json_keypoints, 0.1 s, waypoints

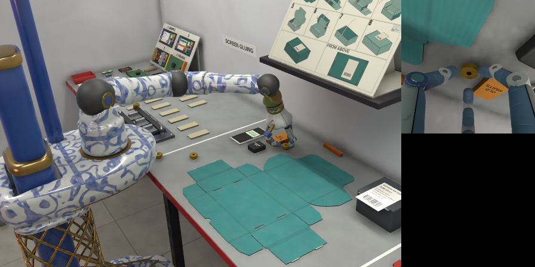R 666 -140 30, 32 0 -95, 7 100 3, 40, tips 0 -28 146, 24 14 146, -24 14 146. Base. Camera -232 -1204 808, 41 78 -47, 86 -50 -7
{"arm": {"points": [627.1, -140.7, 143.9, 663.8, -170.2, 29.5, 667.7, -110.4, 31.1], "thumb": [0.0, -27.7, 146.4], "index": [24.4, 13.7, 146.3], "middle": [-24.3, 14.3, 146.3]}, "base": [0.0, 0.0, 0.000]}

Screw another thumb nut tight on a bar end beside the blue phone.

{"arm": {"points": [643.6, -141.7, 141.0, 662.5, -171.5, 22.5, 666.6, -111.6, 23.3], "thumb": [0.0, -27.0, 146.6], "index": [24.4, 13.8, 146.3], "middle": [-24.0, 14.5, 146.3]}, "base": [0.0, -0.6, 0.000]}
